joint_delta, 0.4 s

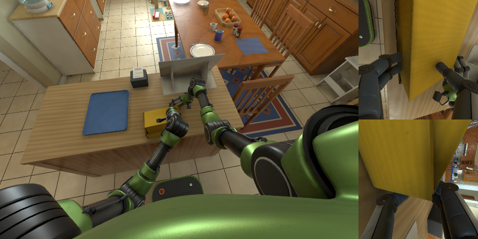R joints 2 29 57 24 -90 -97, 618 -68 862, -8 90 -44, -1 44 90, 0, tips 0 -4 144, 12 4 146, -12 4 146. L joints -47 2 112 -41 -73 -134, 476 -52 933, 30 1 -95, 95 2 30, 61, tips 0 41 145, 12 -37 147, -12 -37 147. Torso joints 653. Base. Head -12 61. Camera 97 -14 1641, 47 -10 -88, -20 -98 0

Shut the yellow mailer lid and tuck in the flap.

Rt500502500i500498499m500498500 L506506493526476492529t500514501i500485500m500485500 B500500500 E499500
